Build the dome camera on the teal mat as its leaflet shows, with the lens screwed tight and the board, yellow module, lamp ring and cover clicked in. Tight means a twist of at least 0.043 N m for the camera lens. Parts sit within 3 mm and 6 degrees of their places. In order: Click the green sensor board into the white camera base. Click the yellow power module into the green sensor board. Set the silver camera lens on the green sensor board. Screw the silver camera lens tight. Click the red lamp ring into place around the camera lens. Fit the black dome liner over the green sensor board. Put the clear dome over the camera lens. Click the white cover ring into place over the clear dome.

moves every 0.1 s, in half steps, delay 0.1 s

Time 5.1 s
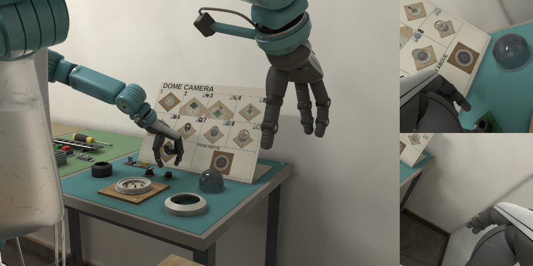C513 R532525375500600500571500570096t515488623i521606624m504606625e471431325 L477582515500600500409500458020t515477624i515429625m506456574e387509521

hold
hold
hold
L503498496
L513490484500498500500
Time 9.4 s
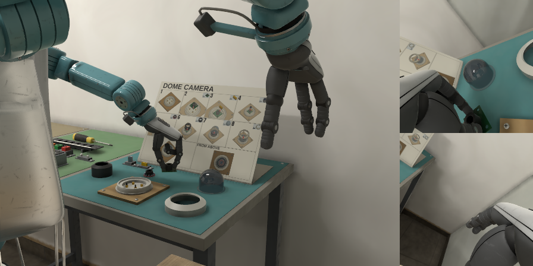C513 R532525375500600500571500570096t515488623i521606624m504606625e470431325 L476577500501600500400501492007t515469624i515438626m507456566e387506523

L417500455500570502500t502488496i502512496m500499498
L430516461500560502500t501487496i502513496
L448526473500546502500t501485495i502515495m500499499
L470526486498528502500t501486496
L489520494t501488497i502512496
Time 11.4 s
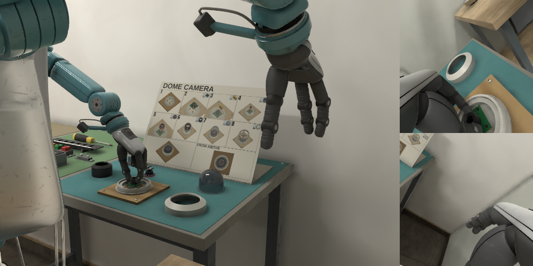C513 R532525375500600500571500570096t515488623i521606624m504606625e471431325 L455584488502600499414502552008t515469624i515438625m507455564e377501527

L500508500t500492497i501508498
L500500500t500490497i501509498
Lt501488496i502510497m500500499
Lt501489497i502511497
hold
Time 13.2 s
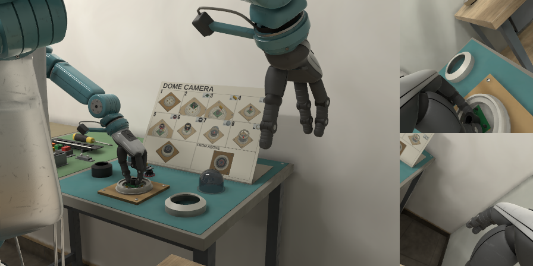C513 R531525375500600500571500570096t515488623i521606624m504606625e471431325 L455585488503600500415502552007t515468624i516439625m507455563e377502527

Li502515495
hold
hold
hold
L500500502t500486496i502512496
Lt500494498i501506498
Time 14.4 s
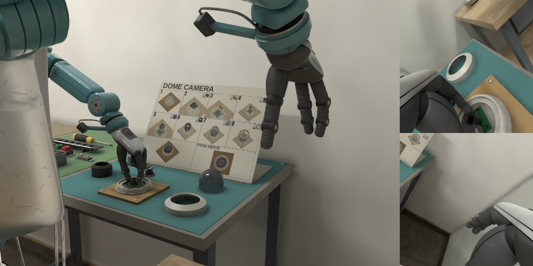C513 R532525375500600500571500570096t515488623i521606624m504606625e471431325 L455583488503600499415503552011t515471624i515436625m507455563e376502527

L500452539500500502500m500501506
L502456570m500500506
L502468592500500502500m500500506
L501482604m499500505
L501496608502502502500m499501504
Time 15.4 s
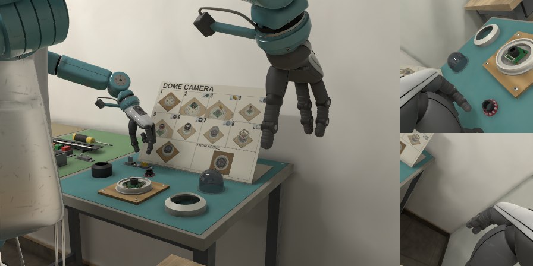C513 R532525375500600500571500570096t515488623i521606624m504606625e471431325 L455576532500600499415501552018t515476624i515430625m506456574e372503528

L500534533
L499522514e513506495
L501510504
hold
hold
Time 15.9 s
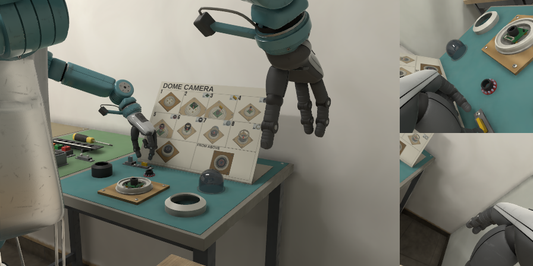C513 R532525375500600500571500570096t515488623i521606624m504606625e471431325 L455582538500600500415500552018t515476624i515430625m506457574e378508525

hold
L500516500
L500530500
L500528500
L500518500
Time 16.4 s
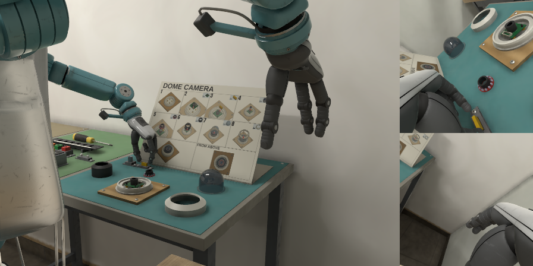C513 R532525375500600500571500570096t515488623i521606624m504606625e471431325 L455586538500600500415500552018t515476624i515430625m506457574e379510524

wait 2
L500500500
hold
Lt500498500i500502500
Lt500493500i500508500
Lt500497500i500505500
Lt500495499i500505499m500500499
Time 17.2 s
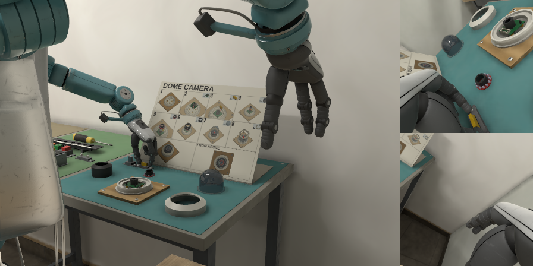C513 R532525375500600500571500570096t515488623i521606624m504606625e471431325 L455588538500600500415500552014t515473624i516432625m506457574e379511524

Lt501489497i501510497m500500497
Lt501483495i502516495
Lm500500497
L500492500t501484495i502515495m500500497
L500480498m500500497
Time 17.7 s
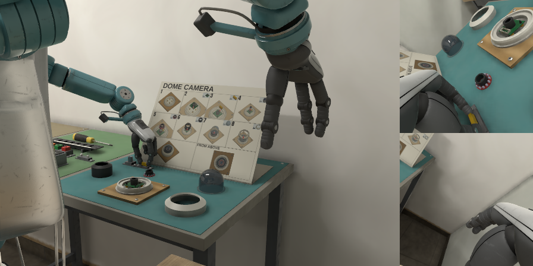C513 R532525375500600500571500570096t515488623i521606624m504606625e471431325 L455588538500600500415500552007t515469623i516438625m506457571e379511524

L500464492m500500497
L500450482m500500497
L501444455
L502446429m500500497e472452519
L504458411
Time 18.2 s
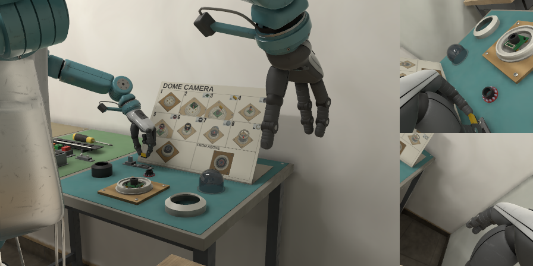C513 R532525375500600500571500570096t515488623i521606624m504606625e471431325 L456579535500600501415500552007t515469623i515438625m506456567e374505527

L503472403
L504488399m500499498
L504496399
L504508401
L502518407500500502500e534484495
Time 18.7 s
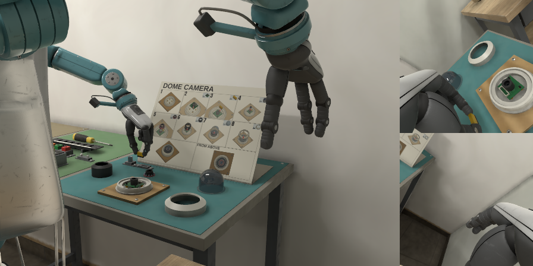C513 R532525375500600500571500570096t515488623i521606624m504606625e471431325 L457571508500600501415500552008t515469623i515438625m506455563e372496529

L502528427
L501530453
L498528477
L499518494
hold
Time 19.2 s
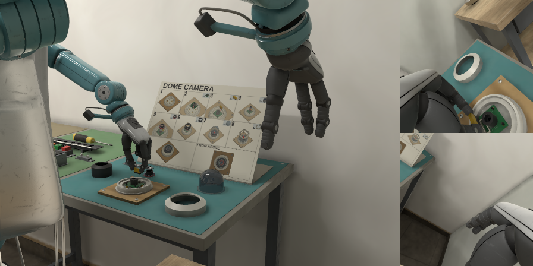C513 R532525375500600500571500570096t515488623i521606624m504606625e471431325 L457578492499600501415499552008t515469623i515438625m506455563e379496527

hold
hold
L500504500498500500500
L502508502494500499500
L502510502494500501500
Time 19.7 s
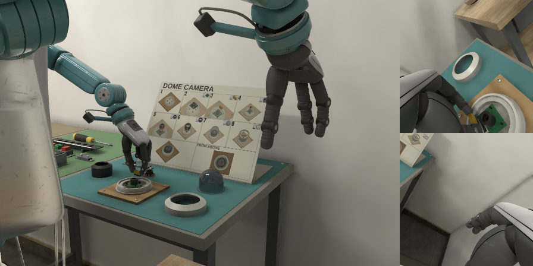C513 R532525375500600500571500570096t515488623i521606624m504606625e471431325 L457579492500600500415500552008t515469623i515438625m506455563e379497527

L502510502
L500512500
L500512500
L500512500
L500510500
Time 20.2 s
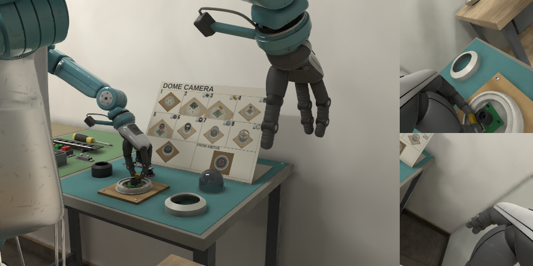C513 R532525375500600500571500570096t515488623i521606624m504606625e471431325 L458582492499600497415501552008t515469623i515438625m506455563e379500527

L500512500
L500512498
L500510500
L500500500
hold
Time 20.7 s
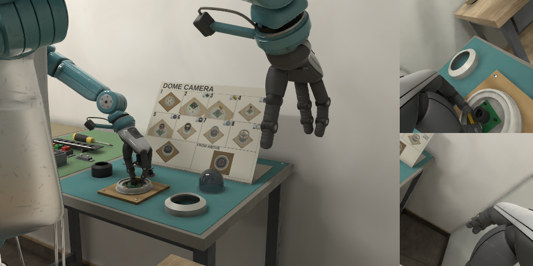C513 R531525375500600500571500570096t515488623i521606624m504606625e471431325 L457584492499600497415501552008t515469623i515438624m506455563e379501526

hold
hold
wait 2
L500498500t501491498i502508498
L500496500t500499500i500501500
Lt500501500i500499500
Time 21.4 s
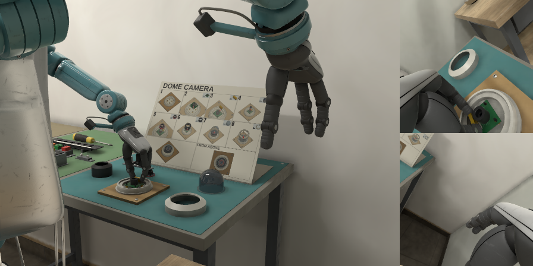C513 R532525375500600500571500570096t515488623i521606624m504606625e471431325 L457584492499600497415501552008t515470624i516438625m506455563e379501527

L500496500t500501500i500499500
L500496500t500501500i500498500
L500492500t500502500i500498500
L499478504500498500500t500503500i500497500
L498460512500494500500t500503500m500501502
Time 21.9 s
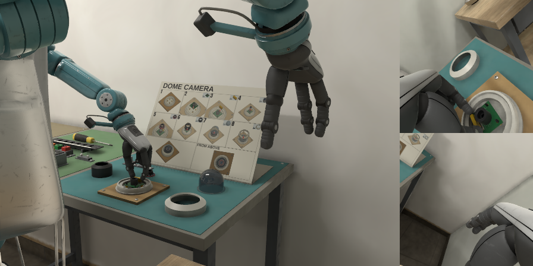C513 R532525375500600500571500570096t515488623i521606624m504606625e471431325 L457582492499600497415501552013t515473624i516435625m506455563e379501527

L490452539500484500500t500503500i500497500m500501506
L483456566500472500500m500502507
L477468585502466500500i499498500m500500506e451472513
L476480591502464500500m500500505e453478509
L475490593502464500500m500499503e458484506
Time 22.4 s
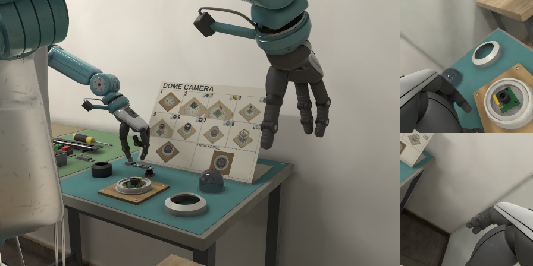C513 R532525375500600500571500570096t515488623i521606624m504606625e471431325 L453572507500600498406500533017t515476624i515431625m506457571e369493530

L475496595502464500500i500499500m500500502
L475502595502464500500m500500502
L475506593502464500500
L476514591502464500500
L478522589502464500500
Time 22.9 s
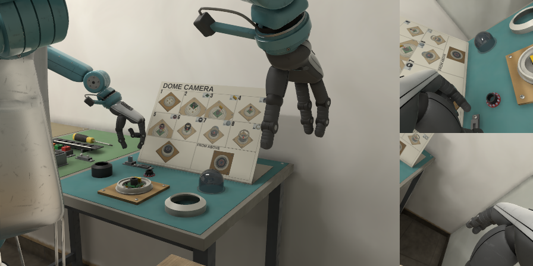C513 R532525375500600500571500570096t515488623i521606624m504606625e471431325 L446572532500600499400500500018t515476624i515429625m507457574e359492531

L481530574502470500500e496510499
L485534552502478498500e504510499
L493530527500488498500e506512499
L498520512500494500500
L500510502
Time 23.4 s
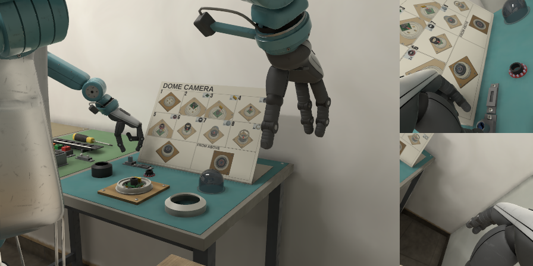C513 R532525375500600500571500570096t515488623i521606624m504606625e471431325 L443579546501600500402500479018t515476624i515429625m507457574e358494530

hold
hold
L500500500
L500504500t500498500i500501500
L500518500
L500532500t501493499i501507499m500499498
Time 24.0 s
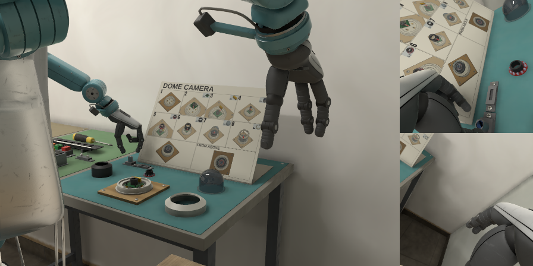C513 R532525375500600500571500570096t515488623i521606624m504606625e471431325 L443580546500600500402500478018t515476624i515429625m507457574e358495530

L500532502t500501500i500500501m500499500
L500522502t501495499i501505499m500500499
L500510500t500502501i500499501m500500501
Lt500497500i500505499
Lt499503501i499499501
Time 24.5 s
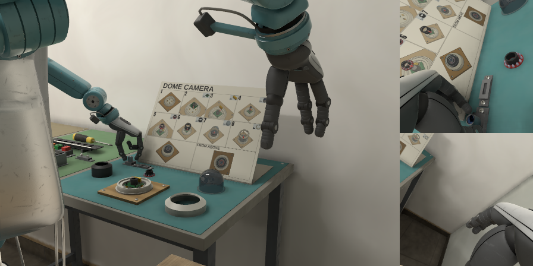C513 R532525375500600500571500570096t515488623i521606624m504606625e471431325 L443586547500600500402500478011t516471624i516434625m507457573e360499530

hold
Lt500499500i500501500
Lt500495500i500506500
hold
Lt500496500i500506500
Lt500496500i501505500
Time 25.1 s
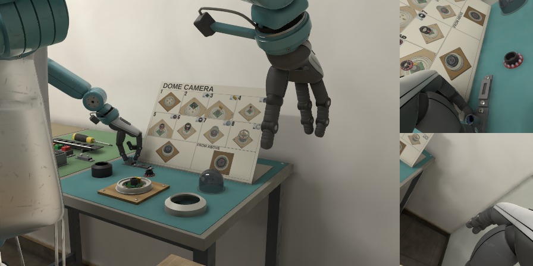C513 R532525375500600500571500570096t515488623i521606624m504606625e471431325 L443587546500600500402500478007t515469624i515438626m507456574e360499530

Lt500496500
Lt500496499i501505498
Lt500492497i501509496m500500497
L500500500t501490496i502511496
L500492500t501489496m500500497
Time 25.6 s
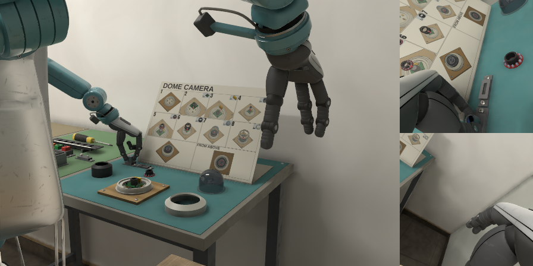C513 R532525375500600500571500570096t515488623i521606624m504606625e471431325 L442586546500600500402500478004t515468624i516442625m507456572e360499530

L500480498500498500500t502488497i502511497m500500497
L504462491500490502500m500500497
L504450478500480502500t501489497m500500497
L509444453500464502500
L516444430500450500500i501512496m500500497
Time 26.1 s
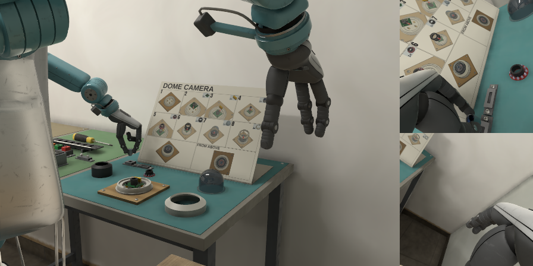C513 R532525375500600500571500570096t515488623i521606624m504606625e471431325 L443578543499600500405499468003t515467624i516441626m507456568e357496530

L521454415502444500500
L523468407502444500500
L522480402500444498500t502489497m500500497
L522490400500442500500
L520498400500442500500
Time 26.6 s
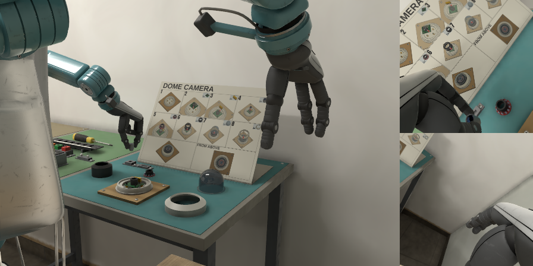C513 R532525375500600500571500570096t515488623i521606624m504606625e471431325 L449568519500600500432500426003t515467624i516442626m507456564e364500529

L522506400500444502500e612540461
L522516402500444502500e613544447
L520524408502446502500e603552435
L512534429500458500500e573550439
L507538453500472500500
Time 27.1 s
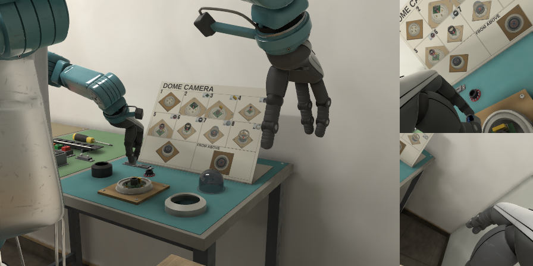C513 R532525375500600500571500570096t515488623i521606624m504606625e471431325 L455572493499600500476499403003t516467624i516442626m507456563e392512518

L504530478500484500500
L501520494
hold
L500504500
hold
